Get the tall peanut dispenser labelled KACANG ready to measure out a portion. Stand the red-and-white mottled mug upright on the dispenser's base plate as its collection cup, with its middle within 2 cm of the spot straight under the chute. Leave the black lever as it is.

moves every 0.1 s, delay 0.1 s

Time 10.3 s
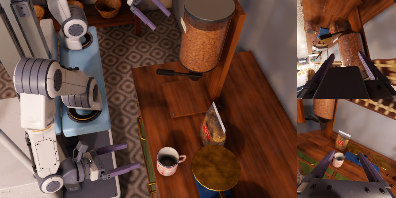C554 R489715355586528541548476416080e438632363 L515686478572545447563491577080e408620492

hold
L500502494502503500500
L500505485504507500500
L499509470510514498500
L497513456515521496500
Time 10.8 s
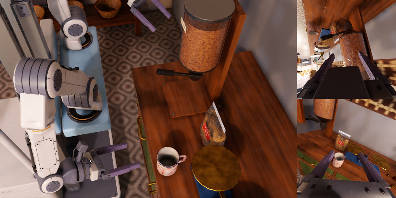C554 R489715355586528541548476416080e438632363 L515687474568547444568487572080e410620494

L495514444521526492500
L492515436525528489500
L492514433529529485500
L492514433531529481500
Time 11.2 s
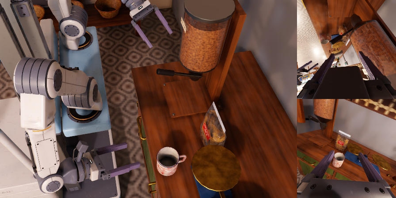C554 R489715355586528541548476416080e438632363 L512692453555557439583462539080e414619498

L496515435531529479500
L499518437532529477500
L503523440532528475500
L506527442533528473464
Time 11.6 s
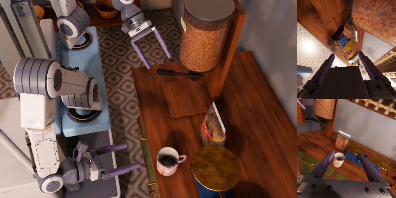C554 R489715355586528541548476416080e438632363 L512699431551566445574434490080e425619497

L509532447533528473500
L511535450534528472500
L513539454534529471500
L514541456533529470500
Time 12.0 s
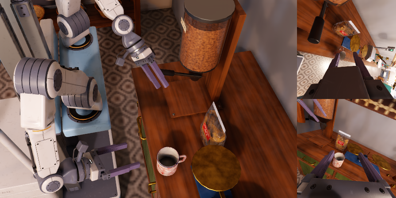C554 R489715355586528541548476416080e438632363 L515711413557569454539429441044e439622482

L514543457532530471500
L513545457531530471500
L512548457530531472500
L512551457529531473500
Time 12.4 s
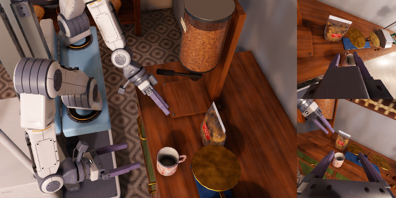C554 R489715355586528541548476416080e438632363 L520727398564564458490453412044e450631463

L512552460526530474500
L511550463523528476500
L508543469519523479500
L506533476514518484500
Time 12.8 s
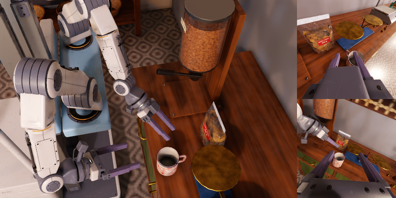C554 R489715355586528541548476416080e438632363 L524744384567558454450488414044e458646447

L504521486509511489500
hold
hold
L500500500
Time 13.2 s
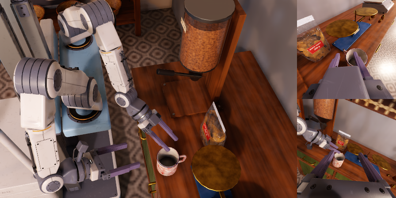C554 R489715355586528541548476416080e438632363 L524750380568555451442500419044e460651443

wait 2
L502503499
L504509498
L506515496
L507518495
L507519495
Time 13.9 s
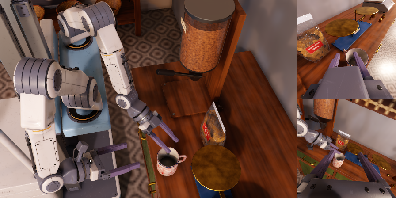C554 R489715355586528541548476416080e438632363 L526752380568555451442500419044e461654441

L506518495
L505515496
L504512497
L503508499
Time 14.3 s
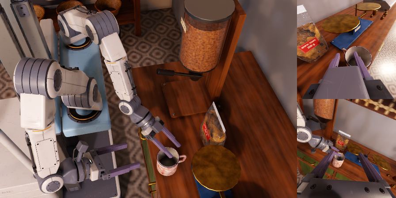C554 R489715355586528541548476416080e438632363 L528758378568555451442500419044e464659439

hold
hold
L500500500500500500460
L500500500500500500460
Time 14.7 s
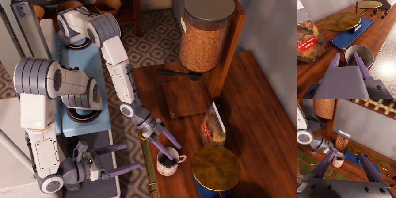C554 R489715355586528541548476416080e438632363 L529760378568555451442500419044e465661438

L500500500500500500474
hold
hold
hold
L500496501
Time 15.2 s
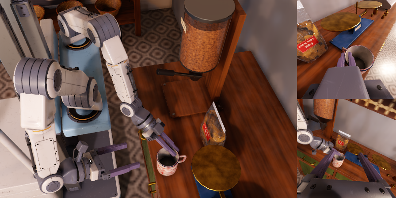C554 R489715355586528541548476416080e438632363 L529760378568555451442500419011e465661438

L500491504
L501485512500498500500
L503482521500495500500
L504483533500492500500
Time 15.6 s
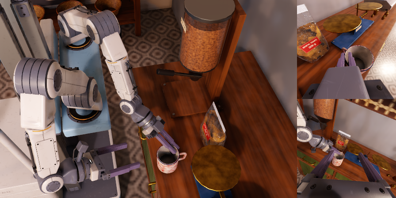C554 R489715355586528542548476416080e438632363 L529757381569555453444500417011e464657440

L504486543500489500500
L504490553500487500500
L504493559500485500500
L503496562500483500500
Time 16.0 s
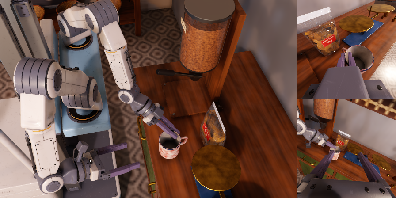C554 R489715355586528542548476416080e438632362 L530753398575555463456500410010e464651446

L502498563500483500500
L502500563500482500500
L502501563500482500500
L502501563500482500500
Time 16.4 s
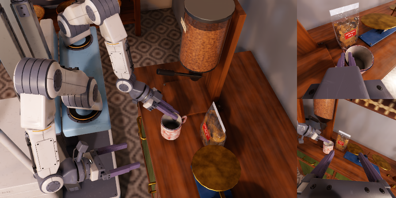C554 R489715355586528542548476416080e438632362 L531752420581556480476500403010e465647450

L503501564500483500500
L506502564500484500500
L510502563500484499500
L517503558500486499500
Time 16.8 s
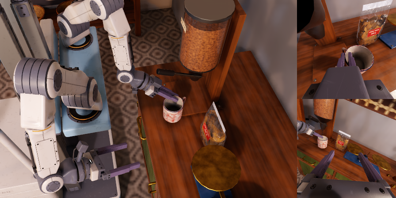C554 R489715355586528542548476416080e438632363 L533753440583556494493500400010e467646454

L523503553500487500500
L527503543500489500500
L527503534500491500500
L525502525500493500500
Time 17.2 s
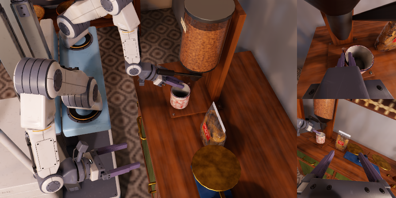C554 R489715355586528541548476416080e438632363 L542754459583555508509500400010e476647463

L522502521500495500500
L519501516500496500500
L516502512500497500500
L512503508
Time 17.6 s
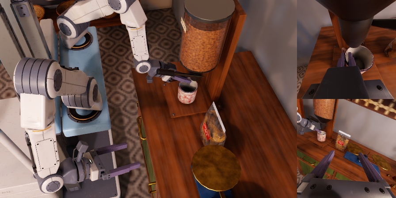C554 R489715355586528541548476416080e438632363 L549755465582555512515500401010e479649467

L508503506
L504502504500499500500
hold
hold
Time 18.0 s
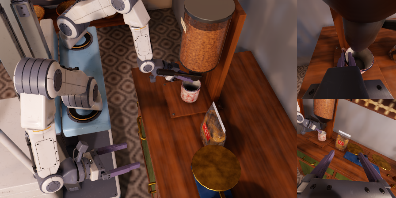C554 R489715355586528541548476416080e438632363 L551756467582556514516500401010e481650467

hold
L500501498
L500503497
L501504497
L501503498500500500525
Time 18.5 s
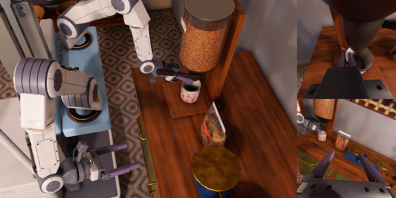C554 R489715355586528541548476416080e438632363 L551757466582556514516500401010e481651467

L500502499
hold
hold
L499500501
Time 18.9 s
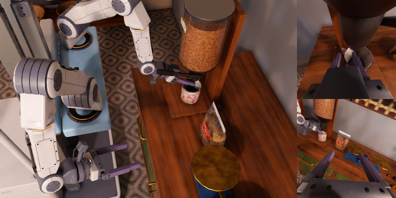C554 R489715355586528541548476416080e438632363 L551757466582556514516500401035e481651466

L497497500
L493493500
L486487498
L478483496
